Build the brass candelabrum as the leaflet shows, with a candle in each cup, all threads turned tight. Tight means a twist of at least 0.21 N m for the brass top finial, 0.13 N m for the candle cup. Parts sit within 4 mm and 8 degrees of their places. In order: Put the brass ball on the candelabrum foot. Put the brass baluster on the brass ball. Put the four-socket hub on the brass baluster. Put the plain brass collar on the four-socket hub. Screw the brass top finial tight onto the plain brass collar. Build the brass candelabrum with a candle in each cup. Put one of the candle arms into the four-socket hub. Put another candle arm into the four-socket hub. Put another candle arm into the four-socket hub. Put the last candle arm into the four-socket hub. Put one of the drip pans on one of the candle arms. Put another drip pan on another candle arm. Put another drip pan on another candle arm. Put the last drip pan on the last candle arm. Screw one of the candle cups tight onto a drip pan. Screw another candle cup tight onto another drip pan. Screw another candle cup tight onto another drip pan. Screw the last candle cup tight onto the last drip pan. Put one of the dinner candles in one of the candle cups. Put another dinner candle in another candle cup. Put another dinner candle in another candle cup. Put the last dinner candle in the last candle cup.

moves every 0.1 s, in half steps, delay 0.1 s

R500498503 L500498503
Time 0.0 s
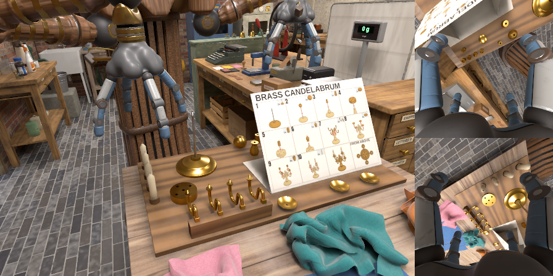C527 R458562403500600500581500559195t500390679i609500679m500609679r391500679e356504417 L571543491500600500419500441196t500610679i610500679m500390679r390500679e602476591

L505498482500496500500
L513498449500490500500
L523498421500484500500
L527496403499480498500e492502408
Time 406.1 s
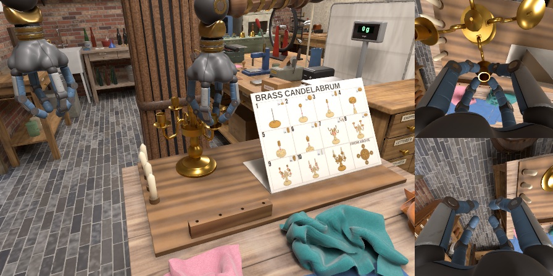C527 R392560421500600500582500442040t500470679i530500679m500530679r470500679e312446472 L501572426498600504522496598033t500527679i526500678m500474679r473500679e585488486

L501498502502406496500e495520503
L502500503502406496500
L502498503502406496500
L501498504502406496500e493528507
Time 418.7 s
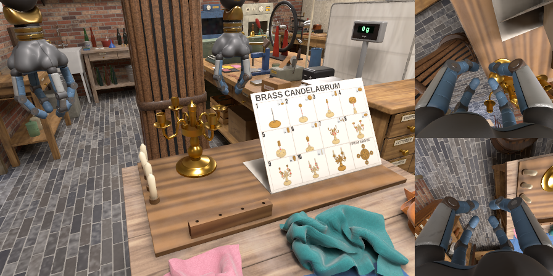C527 R392560421500600500582500442040t500470679i530500679m500530679r470500679e312446472 L520566476498600501569502428038t500529678i529500679m500471679r471500679e613471512

L569532578502474499500
L577534571502474499500e541506603
L581536563502474499500e540496609
L585538555500474497500
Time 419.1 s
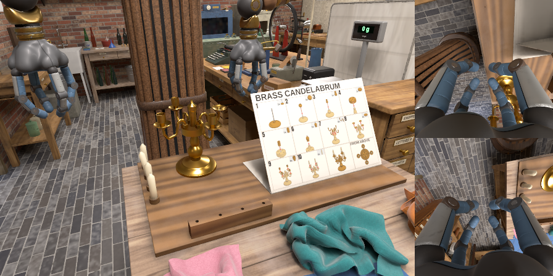C527 R393560421500600500582500442040t500470679i530500679m500530679r470500679e312446472 L535573493498600501582502443038t500529678i529500679m500471679r471500679e624474535

L589540547500474497500
L594540539500474497500
L597540530500472500500
L598540522499472498500
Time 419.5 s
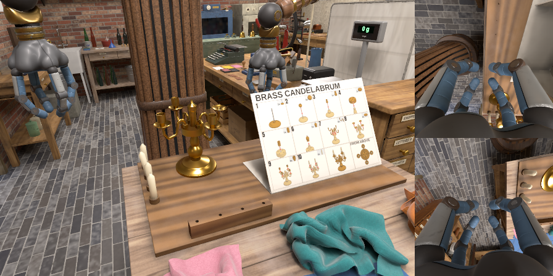C527 R393560421500600500582500442040t500470679i530500679m500530679r470500679e312446472 L555582502499600501592501461038t500529678i529500679m500471679r471500679e630473560

L600540513499474498500
L599540509499474498500
L599540506499474498500
L599538506499476498500
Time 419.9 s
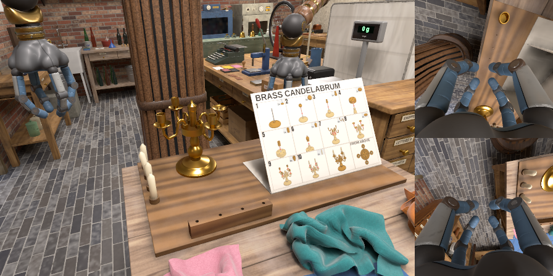C527 R393560421500600500582500442040t500470679i530500679m500530679r470500679e312446471 L577591504499600501598501481038t500529678i529500679m500471679r471500679e630472578

L597538506499476498500
L596538504499474498500
L582532506499478498500
L559522505499484498500
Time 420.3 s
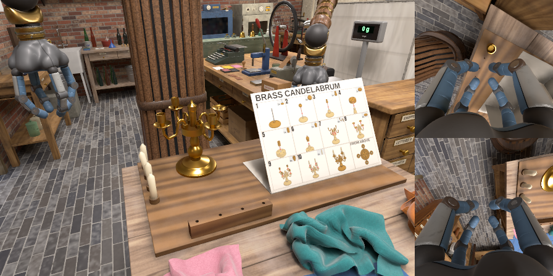C527 R393560421500600500582500442040t500470679i530500679m500530679r470500679e312446471 L599600505499600500600501500038t500529678i529500679m500471679r471500679e629474587

L531512503500492497500
L513504501
L501498502499498498500
hold
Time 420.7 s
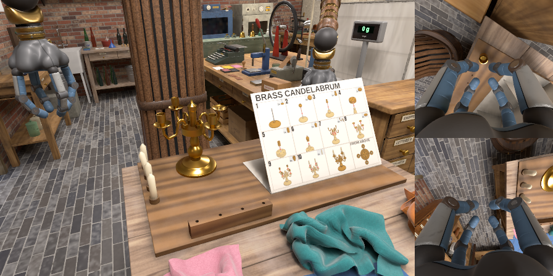C527 R393560421500600500582500442040t500470679i530500679m500530679r470500679e312446471 L605603505500600501600500505038t500529678i529500679m500471679r471500679e629476589

hold
hold
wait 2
L498500501
L497500500
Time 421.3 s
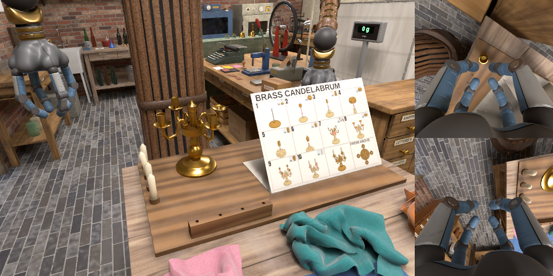C527 R393560421500600500582500442040t500470679i530500679m500530679r470500679e312446471 L605603505500600500600500506038t500529678i529500679m500471679r471500679e629476590

hold
hold
hold
L506524513
L515548521
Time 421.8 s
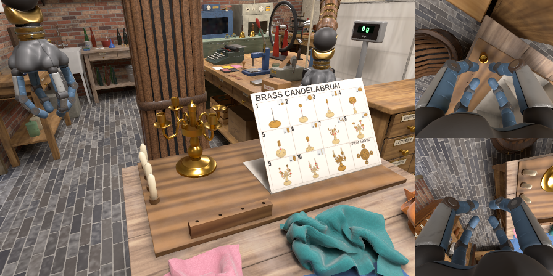C527 R393560421500600500582500442040t500470679i530500679m500530679r470500679e312446471 L605603505500600500600500506038t500529678i529500679m500471679r471500679e629476589

L514554520
L509550513
L503542508
L500530503
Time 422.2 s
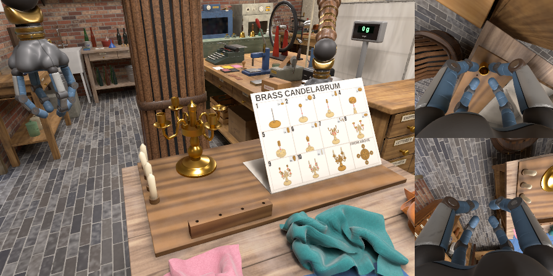C527 R393560421500600500582500442040t500470679i530500679m500530679r470500679e312446471 L608614508500600500600500506038t500529678i529500679m500471679r471500679e627483591

L500516503
hold
L498498501
hold
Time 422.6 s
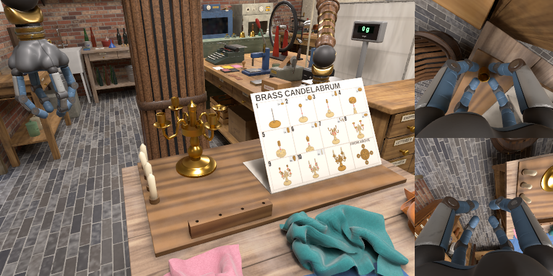C527 R393560421500600500582500442040t500470679i530500679m500530679r470500679e312446471 L608618508500600500600500506038t500529678i529500679m500471679r471500679e627486590

Lt500498500i497500500m500503500r502500500
Lt500496500i495500500m500505500r504500500
Li495500500r505500500
Lt500496500i495500500m500505500r505500500
Lt500496500i495500500m500505500r505500500
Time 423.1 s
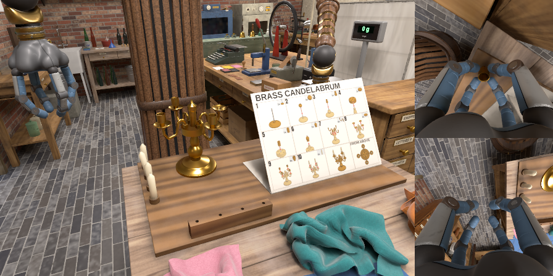C527 R393560421500600500582500442040t500470679i530500679m500530679r470500679e312446471 L608618508500600500600500506031t500526678i525500679m500475679r474500679e627486590

Lt500496500i495500500m500505500r505500500
Lt500496500i494500500m500505500r505500500
Lt500499500i497500499m500502499r502500499
Lt500496498i492500496m500507496r507500496
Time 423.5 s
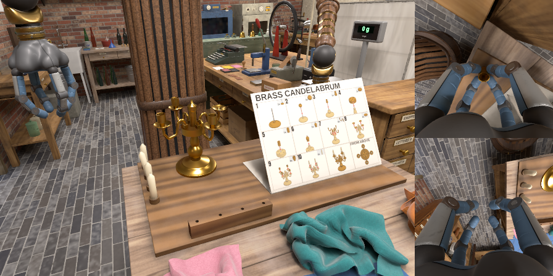C527 R393560421500600500582500442040t500470679i530500679m500530679r470500679e312446471 L608618508500600500600500506024t500522679i522500680m500479680r479500680e627486590

Lt500492495i487500492m500513493r512500493
Lt500490494i484500490m500515491r515500491
Li485500491m500514492r514500492
hold
